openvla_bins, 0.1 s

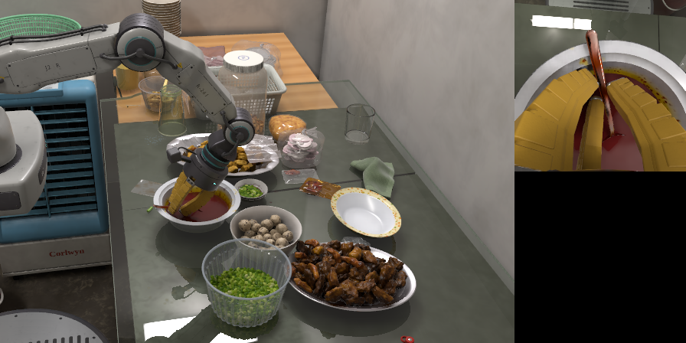R -181 83 1408, -58 72 39, -46 -68 58, 12. Camera 897, 5 -84 -55

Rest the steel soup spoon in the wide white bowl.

128 128 128 128 128 128 68
